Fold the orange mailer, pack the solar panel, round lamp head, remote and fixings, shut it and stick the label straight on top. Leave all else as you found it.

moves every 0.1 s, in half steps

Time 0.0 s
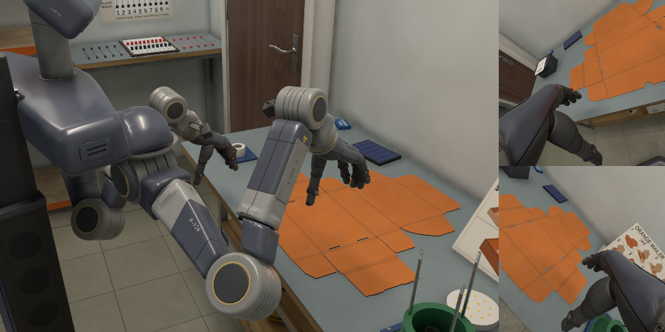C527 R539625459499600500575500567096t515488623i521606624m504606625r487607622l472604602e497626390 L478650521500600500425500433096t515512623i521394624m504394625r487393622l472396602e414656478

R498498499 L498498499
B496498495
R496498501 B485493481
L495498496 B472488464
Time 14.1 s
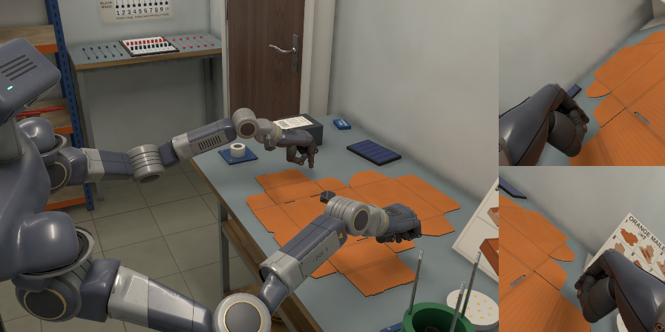C527 R583668475534591523576459551000t521544580i517548625m506543574r490540566l478539560e495651393 L542668566540591510411541478000t521456581i517452625m506457574r490460566l478462560e425659550

R513526514 L514526510
R528550526500498500500 L528550518498498499500
R524554525 L525556515
R511544511 L513546506
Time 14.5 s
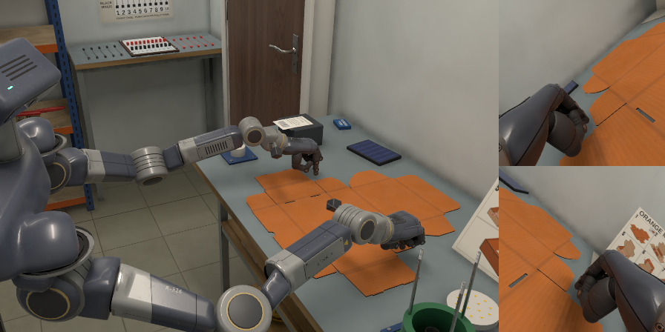C527 R588676479533591523575460552000t521544580i517548625m506543574r490540566l478539560e495653400 L547676569539592509411540477000t521456581i517452625m506457574r490460566l478462560e428660547

R501524502 L502524501
R496506499 L494504498
R489502495i500499500 L487504494i500501500
R478500490 L478502490
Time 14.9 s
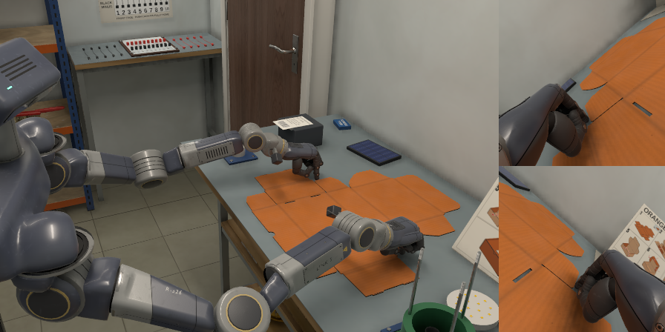C527 R587679480534591523575459552000t521544580i517549625m506543574r490540566l478539560e494655400 L547679569540591510412541477000t521456581i517450625m506457574r490460566l478462560e428662547

R455500482 L455502482i500503499
R433500471e486528438 L433502473i500503499
R424498469e480528436 L422502468e441546517
R424498469e478530444 L422502468
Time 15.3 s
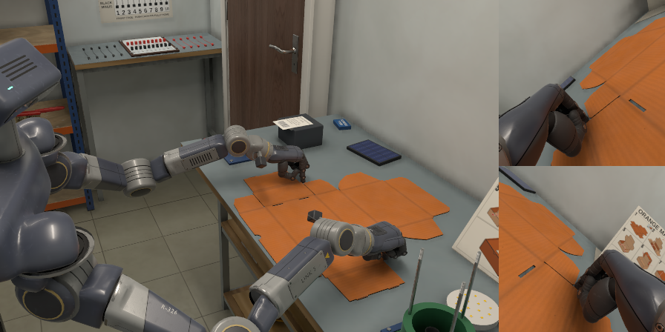C527 R575679474534591523575459551000t521544580i517548625m506543574r490540566l478539560e491660387 L534679564540591510412542477000t521456581i517451625m506457574r490460566l478462560e417671550

R425500471i500499500 L424502469i500503499
R427500470 L425502469i500503499
R431500471 L427500470i500504499
R435500474i500498499 L433500471
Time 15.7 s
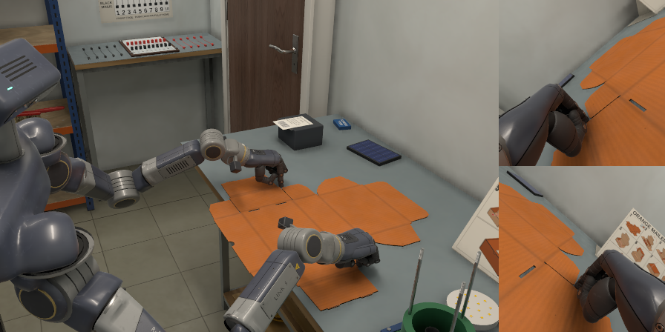C527 R559679468534591523575459551000t521544580i517549625m506543574r490540566l478539560e484668377 L518679557540591510412542477000t521456581i517451625m506457574r490460566l478462560e405681550

R446500479e480514474 L446500477
R461500485i500497499e485506477 L461502483
R479500492 L477502492
Ri500497499
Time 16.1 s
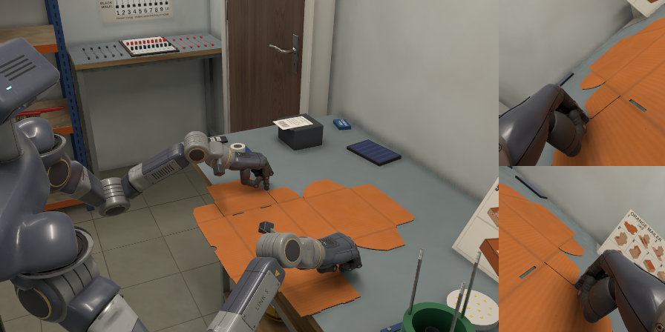C527 R550679464534591523575459551000t521544580i517549625m506543574r490540566l478539560e481671372 L509679554540591510412541477000t521456581i517452625m506457574r490460566l478462560e399685548

R498500499i500498499
Ri500498499
Ri500497499 Li501504499
R500496500i499499500 L500498500
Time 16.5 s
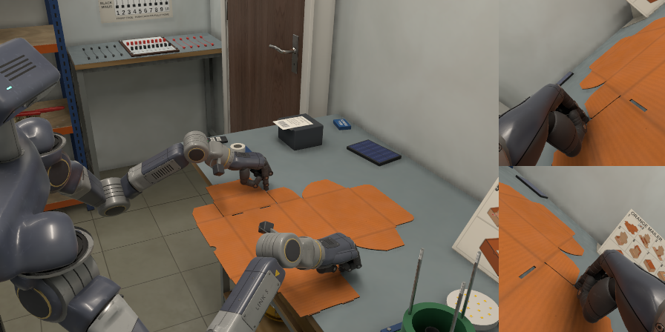C527 R550679464534591523575459552000t521544580i517548625m506543574r490540566l478539560e481671372 L509679554540591510412541477000t521456581i517452625m506457574r490460566l478462560e399685548

R502478501i500499500 L504480501
R496460505500498500500i500498499 L507462504498502501500i500503499e517468521
R455468519501492504500i500499500 L508462517479510502500i499500500
R411484530502486509500i500501500 L508474531460518503500i499498501
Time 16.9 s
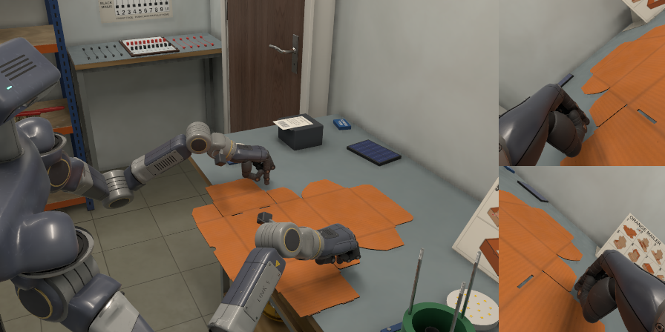C527 R546674466532592524574460554000t521544580i517546624m506543574r490540566l478539560e482668373 L511674555538592502410538477000t521456581i518455624m506457574r490460566l478462560e402679552

R391494534504484509500e496510501 L510478538451522503500
R389494536504484509500e499506504 L511478536448524502500i500498501
R389494536501484511500e503506511 L512480532448524502500
R388494538501482511500e505504518 L512486530448522500500
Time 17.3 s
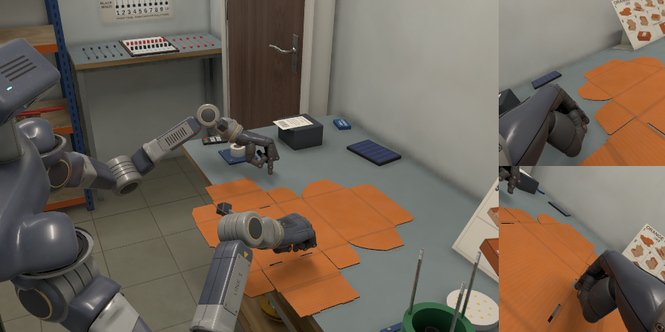C527 R522673474522593529570464562000t521544580i517548624m506543574r490540566l478539560e482670373 L513669562532586460405527481000t521456581i518453624m506457574r490460566l478462560e408670556

R390496538503482511500e506504522 L515498523448516500500
R393496535503482511500 L517512513448510502500
R402500525502480517500 L518528501448506502500
R416508510499478525500 L517538492449500503500
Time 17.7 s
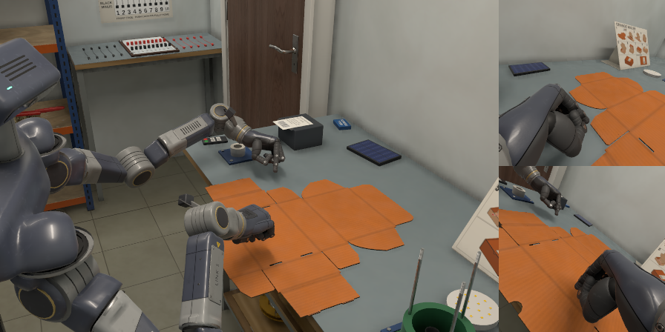C527 R498672482508594533564470571000t521544580i517548624m506543574r490540566l478539560e483671378 L517671564526563427403518481000t521456581i518453624m506457574r490460566l478462560e417664554

R439520489497472534500 L510526492468498504500
R459530474495468540500
R481528480498480529500 L499498498
R496526493e484514489
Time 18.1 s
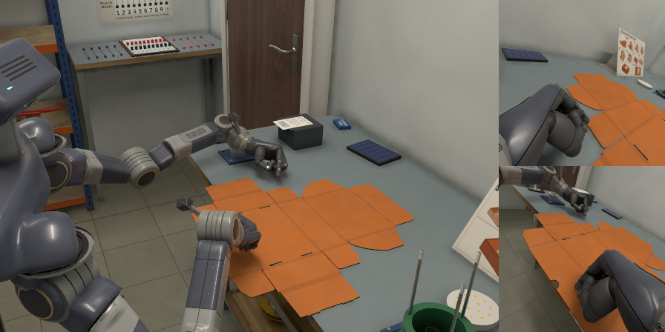C527 R487678479480593530555486582000t521544580i517548624m506543574r490540566l478539560e479675375 L519674562525552419403514478000t521456581i518453624m506457574r490460566l478462560e420663553

R502528501499498502500e488512492
R502530501i499503501e486516496
R502530501e485518496
R502528499e486516496 L500498494
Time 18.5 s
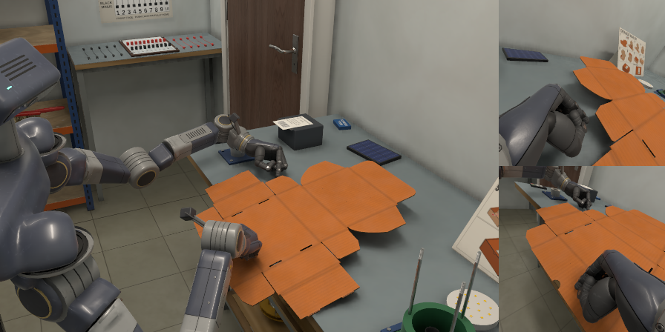C527 R488684479478593529554486583000t521544580i517548624m506543574r490540566l478539560e476678374 L519674563526552419403513478000t521456581i518453624m506457574r490460566l478462560e420663553

R500516500 L507500473
Ri500502501 L517500453
R498500499 L522498442
R499496498i500501500 L521498446
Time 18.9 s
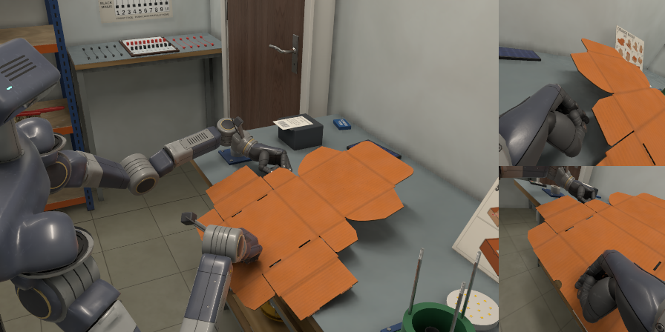C527 R488686479478593529554486583000t521544580i517549625m506543574r490540566l478539560e475679373 L522674554525553419403513478000t521456581i518453624m506457574r490460566l478462560e420668550

R502472501501498498500i500497499 L511498468
R507448506502496494500 L503498488
R522442518504486485500i500497499
R539446531505474472500i500499500 Lt500499500
